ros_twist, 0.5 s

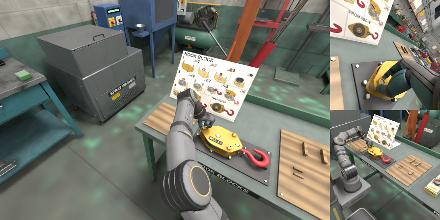R 470 269 61, 0 1 -100, 52 -85 -1, 6, tips 13 26 104, 13 53 105, 6 37 53. Base. Camera 10 204 588, 61 38 -70, 53 -85 0

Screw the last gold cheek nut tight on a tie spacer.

twist: {linear: {x: 0.000, y: -0.001, z: 0.002}, angular: {x: 0.00, y: -0.01, z: -0.01}}
gripper: {position: 0.000}
thumb: {thumb_x: -0.001, thumb_y: -0.018, thumb_z: 0.006}
index: {index_x: -0.003, index_y: 0.020, index_z: 0.007}
middle: {middle_x: 0.000, middle_y: 0.000, middle_z: 0.000}
cmd_vel: {linear: {x: 0.000, y: 0.000}, angular: {z: 0.000}}
